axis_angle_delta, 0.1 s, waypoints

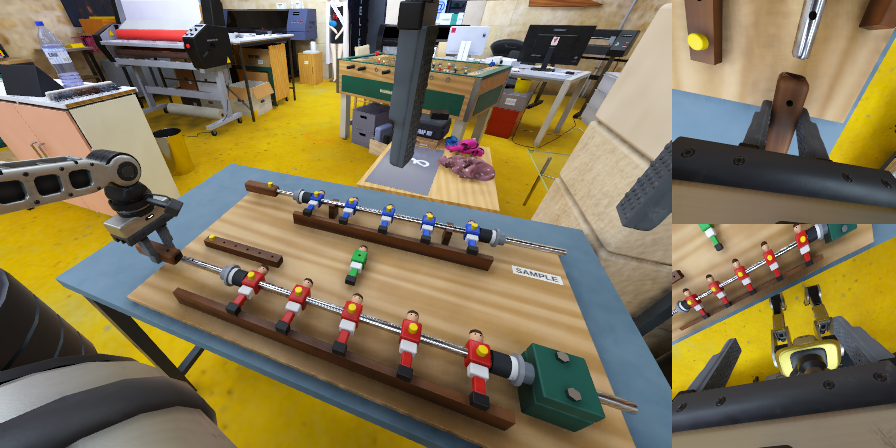R 277 37 417, 0 0 -100, 0 -100 0, 110. L 252 605 63, -1 0 -100, -98 -21 1, 29. Base. Head 33 39. Camera 112 46 485, 65 42 -63, 54 -84 0

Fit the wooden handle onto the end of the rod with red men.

right position: -0.1 0.0 0.0
left position: 0.3 -1.3 0.1; rotation: 0.29 -0.49 0.82 0.6; gripper: 0.0
base: 0.0 0.0 -0.1
head: 0.0 -0.1
